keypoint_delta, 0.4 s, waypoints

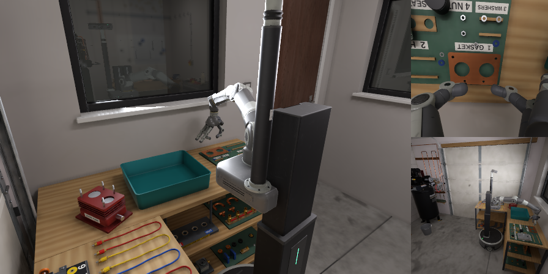R 58 619 1609, -2 100 -1, -84 -2 -53, 45, tips 0 -35 158, 30 125 157, 0 33 160, -30 122 159. Base. Camera 753, 0 35 94, 100 0 0

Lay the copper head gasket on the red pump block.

R506502507507499505500502500t500499501i500499500m500500500r500502498 B500500500
